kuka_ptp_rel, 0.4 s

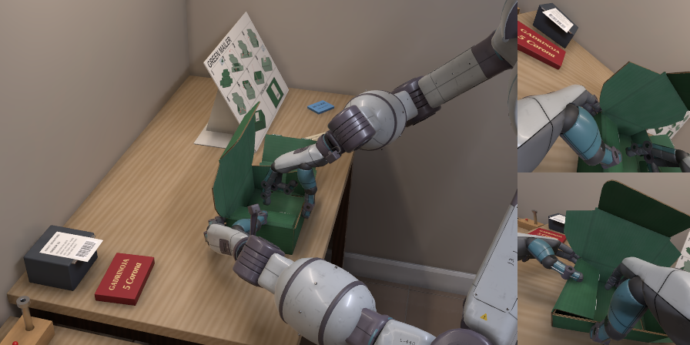R joints 60 28 -64 122 9 -94 84, 598 37 73, 8 18 -98, 98 -21 4, 54, tips 20 6 153, 21 108 155, 9 54 93. L joints 39 44 -31 99 91 -37 43, 683 120 67, -9 -96 -28, -95 0 31, 79, tips 29 -8 154, 30 -106 155, 6 -110 154. Torso joints 479. Base. Camera 326 1342 1028, 21 -81 -54, -97 -26 1

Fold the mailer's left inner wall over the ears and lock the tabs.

R: PTP_REL {A1 2.16, A2 3.54, A3 -10.01, A4 3.61, A5 -16.84, A6 8.36, A7 -2.39}
R: GRIP(38.8)
R: SET_thumb({thumb_x 0.9, thumb_y 1.0, thumb_z -0.1})
L: PTP_REL {A1 0.02, A2 -0.04, A3 -0.06, A4 -0.04, A5 -0.07, A6 0.01, A7 0.04}
L: GRIP(64.4)
L: SET_index({index_x 0.4, index_y 1.1, index_z 0.0})
